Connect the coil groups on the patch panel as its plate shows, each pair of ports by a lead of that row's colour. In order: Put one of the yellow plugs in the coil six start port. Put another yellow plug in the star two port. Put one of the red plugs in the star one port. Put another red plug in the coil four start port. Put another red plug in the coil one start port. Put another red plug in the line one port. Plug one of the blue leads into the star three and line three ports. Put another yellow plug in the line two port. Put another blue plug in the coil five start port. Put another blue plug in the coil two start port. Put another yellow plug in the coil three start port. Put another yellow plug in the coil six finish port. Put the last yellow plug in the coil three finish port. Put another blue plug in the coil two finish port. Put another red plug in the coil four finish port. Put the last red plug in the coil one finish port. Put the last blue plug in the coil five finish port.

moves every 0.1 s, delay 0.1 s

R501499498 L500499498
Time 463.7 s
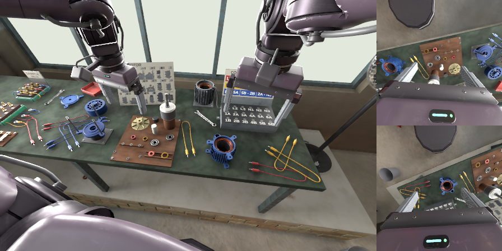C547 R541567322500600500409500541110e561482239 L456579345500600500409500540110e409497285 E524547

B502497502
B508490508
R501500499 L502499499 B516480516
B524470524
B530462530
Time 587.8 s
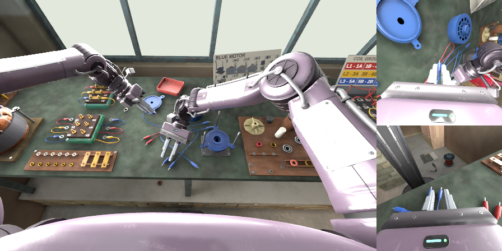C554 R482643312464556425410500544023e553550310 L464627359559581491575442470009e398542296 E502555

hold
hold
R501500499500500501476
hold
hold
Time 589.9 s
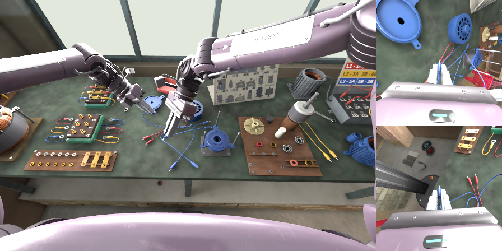C554 R486608322461577450457532584009e569518303 L464627359559581491575442470009e398542296 E502555

R509458515501530486500
R509458516501531488500
R509457516501530490500
R509455514501529492500
R508452513501527494500
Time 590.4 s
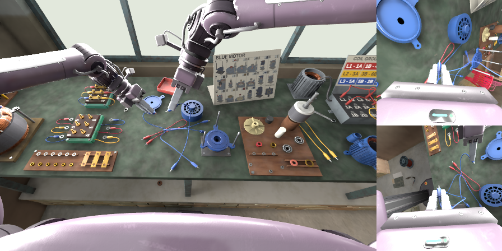C554 R491585331460588475518534592009e578506293 L464627359559581491575442470009e398542296 E502555

R507449510501523496500
R506447507501518497500
R504446504501511498500
R502448502500505499500
R501455500
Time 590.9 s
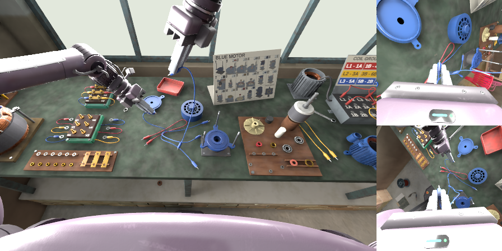C554 R494557337460592493554530579009e579496284 L464627359559581491575442470009e397542296 E502555

R501464499
R501476499
R501486499
R501493499
hold
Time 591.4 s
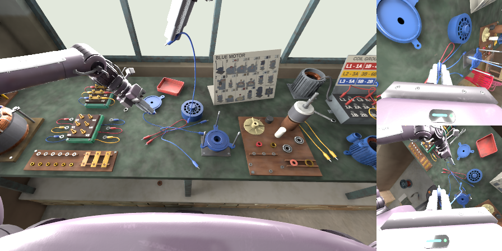C554 R494540337461592493555530578009e573489278 L464627359559581491575442470009e398542296 E502555

R501500498
hold
hold
hold
hold
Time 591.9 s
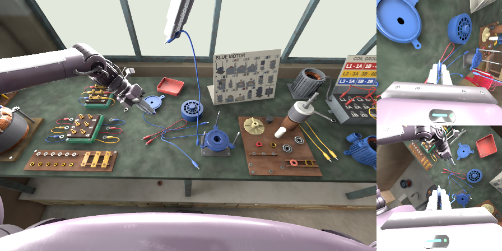C554 R494540337461592493555530578009e573489278 L464627359559581491575442470009e398542296 E502555

R502500498
hold
hold
hold
hold
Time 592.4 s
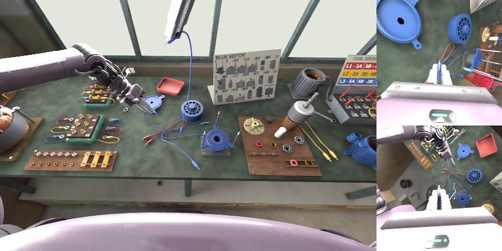C554 R494540337461592493555530578009e573489278 L464627359559581491575442470009e398542296 E502555

hold
hold
hold
hold
hold
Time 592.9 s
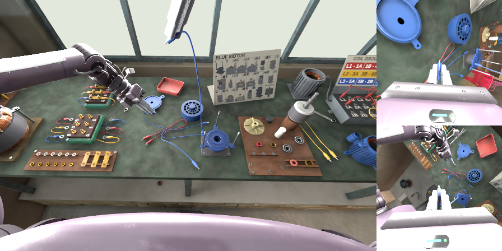C554 R494540337461592493555530578009e573489278 L464627359559581491575442470009e398542296 E502555

hold
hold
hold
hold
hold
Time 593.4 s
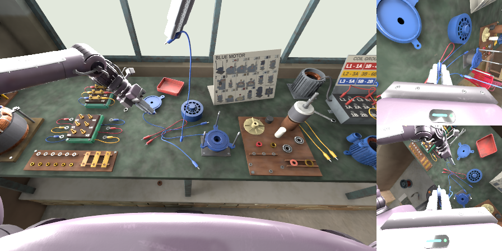C554 R494540337461592493555530578009e573489278 L464627359559581491575442470009e398542296 E502555

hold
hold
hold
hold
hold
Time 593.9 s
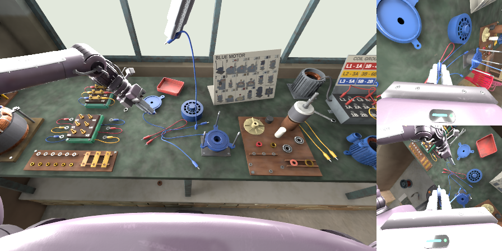C554 R494540337461592493555530578009e573489278 L464627359559581491575442470009e398542296 E502555

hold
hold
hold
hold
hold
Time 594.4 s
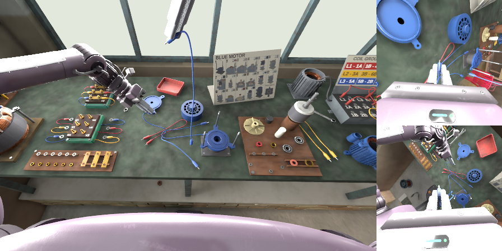C554 R494540337461592493555530578009e573489278 L464627359559581491575442470009e398542296 E502555

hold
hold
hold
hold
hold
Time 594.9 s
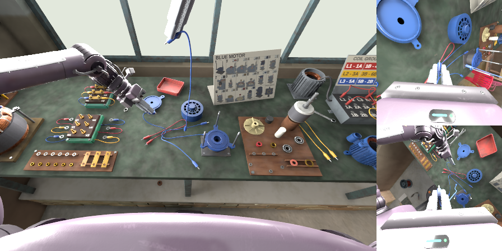C554 R494540337461592493555530578009e573489278 L464627359559581491575442470009e398542296 E502555

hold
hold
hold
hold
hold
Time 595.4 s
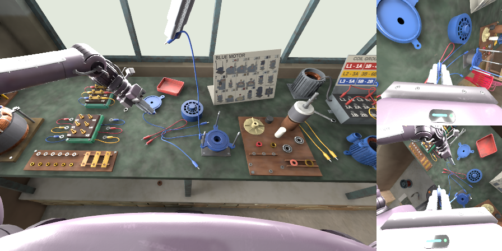C554 R494540337461592493555530578009e573489278 L464627359559581491575442470009e398542296 E502555

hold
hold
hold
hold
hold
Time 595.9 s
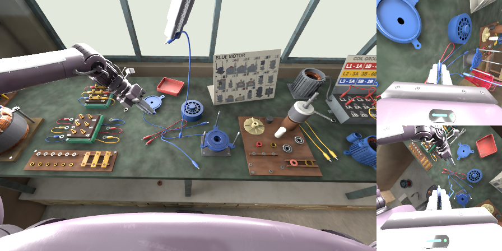C554 R494540337461592493555530578009e573489278 L464627359559581491575442470009e398542296 E502555

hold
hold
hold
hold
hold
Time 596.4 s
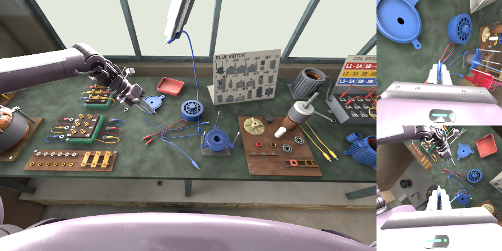C554 R494540337461592493555530578009e573489278 L464627359559581491575442470009e398542296 E502555

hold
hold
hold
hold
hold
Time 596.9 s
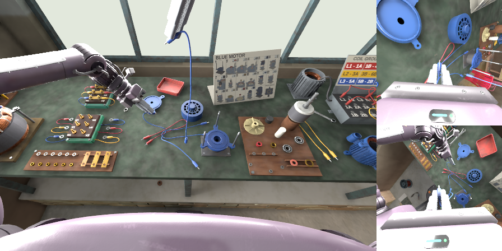C554 R494540337461592493555530578009e573489278 L464627359559581491575442470009e398542296 E502555

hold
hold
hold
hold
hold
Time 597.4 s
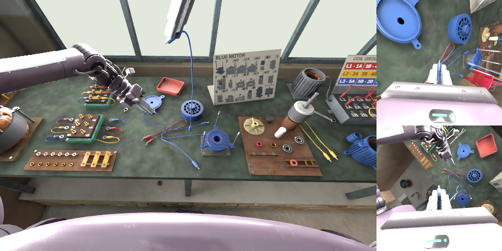C554 R494540337461592493555530578009e573489278 L464627359559581491575442470009e398542296 E502555

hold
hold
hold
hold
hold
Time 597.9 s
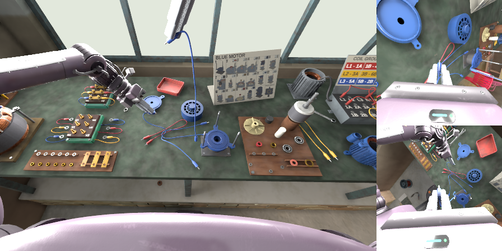C554 R494540337461592493555530578009e573489278 L464627359559581491575442470009e398542296 E502555

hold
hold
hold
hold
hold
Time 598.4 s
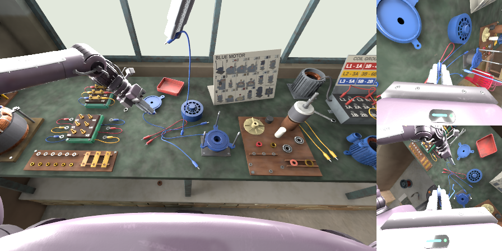C554 R494540337461592493555530578009e573489278 L464627359559581491575442470009e398542296 E502555

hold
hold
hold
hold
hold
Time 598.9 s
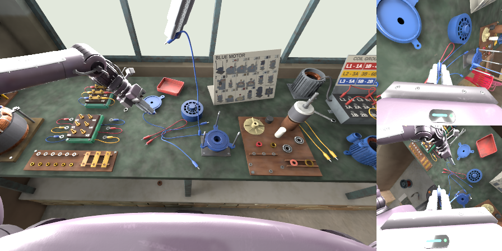C554 R494540337461592493555530578009e573489278 L464627359559581491575442470009e398542296 E502555

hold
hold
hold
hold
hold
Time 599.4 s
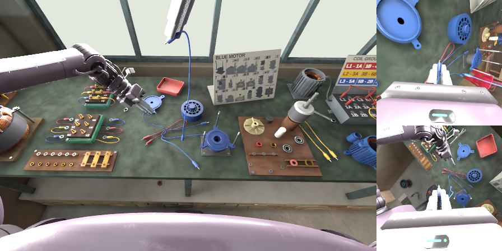C554 R494540337461592493555530578009e573489278 L464627359559581491575442470009e398542296 E502555

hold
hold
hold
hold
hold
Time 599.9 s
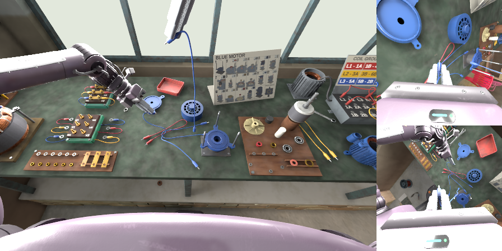C554 R494540337461592493555530578009e573489278 L464627359559581491575442470009e398542296 E502555

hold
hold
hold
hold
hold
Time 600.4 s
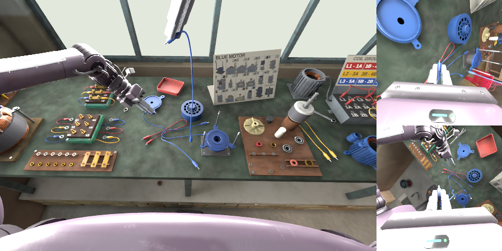C554 R494540337461592493555530578009e573489278 L464627359559581491575442470009e398542296 E502555

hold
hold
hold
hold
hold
